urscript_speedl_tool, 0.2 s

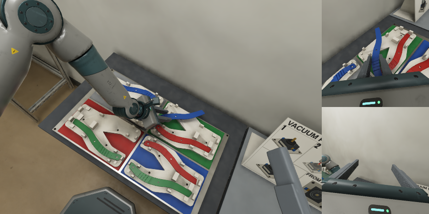R 250 235 49, 0 7 100, 97 24 -2, 128. L 121 741 348, 66 71 25, 35 0 -94, 30. Base. Camera 803, 11 88 47, 99 -13 0

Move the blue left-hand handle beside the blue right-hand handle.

speedl(in_tool([0.000, 0.000, -0.002, 0.00, 0.00, 0.00]), a=5) # right
rq_move(0) # right
speedl(in_tool([-0.087, -0.045, -0.092, 0.95, -0.01, -0.95]), a=5) # left
rq_move(216) # left
set_base([0.000, 0.000, 0.00])
